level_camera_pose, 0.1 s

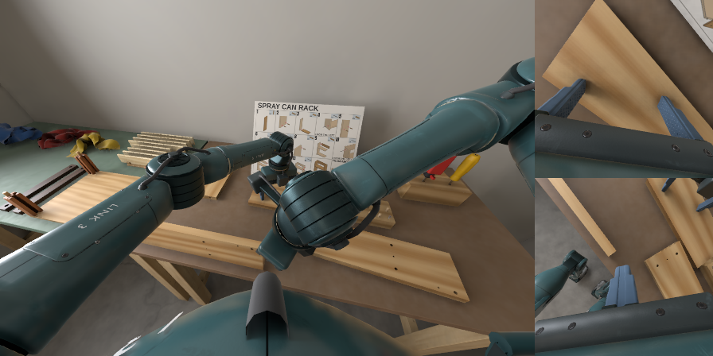R 21 338 188, -14 93 35, 58 -20 79, 0. L 38 483 454, 0 100 0, 95 0 31, 108. Base. Head 0 42. Camera 513, 0 67 74, 100 0 0
R505584297486593535558480579000 L510621364500600500595500531108 B500500500 E500500

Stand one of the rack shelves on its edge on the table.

R505585297486593534558480579000 L508623364500600500595500531108
